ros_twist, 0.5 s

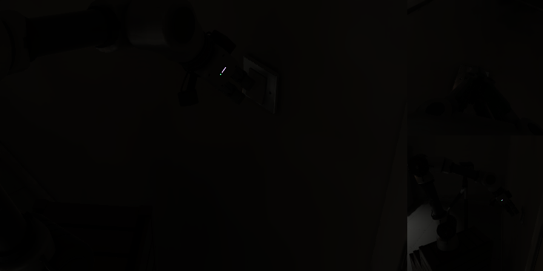R 561 207 1208, 45 46 -76, -71 70 0, 0. Camera 598 -774 1897, -8 77 -63, 100 10 -1

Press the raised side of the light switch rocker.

twist: {linear: {x: -0.087, y: -0.087, z: 0.082}, angular: {x: 0.00, y: -0.01, z: 0.00}}
gripper: {position: 0.079}
